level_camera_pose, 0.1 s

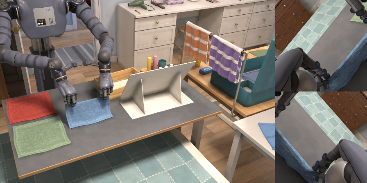R -316 880 1260, 0 100 0, 69 0 -73, 0, tips 15 36 125, 25 50 126, 7 52 125, -10 43 56, -22 42 50. L -161 883 1333, 1 100 0, -13 0 99, 0, tips 15 -37 125, 25 -49 125, 5 -50 126, -10 -43 56, -22 -42 51. Base. Camera 1004, 2 53 85, 100 -3 0
R421720565500600500569500427000t500500500i500500500m500500500r500500500l500500500 L460721583501600500487500599000t500500500i500500500m500500500r500500500l500500500 B500500500

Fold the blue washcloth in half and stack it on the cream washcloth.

R419714567500600500569500427000t504535484i494483493m498485491 L458715586500600500488500599000t504467484i493516492m500516491l501501501
